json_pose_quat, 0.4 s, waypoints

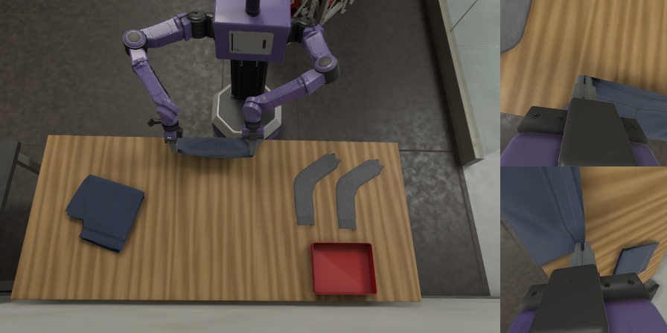R 606 -324 899, 43 1 -90, 90 1 43, 5. L 607 29 911, 64 5 -77, 7 -100 0, 3. Base. Camera 1152 -13 2274, -33 2 -94, -3 100 4
{"right": {"position": [0.606, -0.324, 0.899], "rotation": [0.156, 0.684, 0.695, 0.158], "gripper": 0.005}, "left": {"position": [0.607, 0.029, 0.911], "rotation": [0.012, -0.940, -0.035, -0.339], "gripper": 0.003}, "base": [0.000, 0.000, 0.000]}

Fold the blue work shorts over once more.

{"right": {"position": [0.656, -0.323, 0.882], "rotation": [0.178, 0.678, 0.689, 0.185], "gripper": 0.004}, "left": {"position": [0.659, 0.031, 0.894], "rotation": [0.011, -0.944, -0.027, -0.329], "gripper": 0.000}}
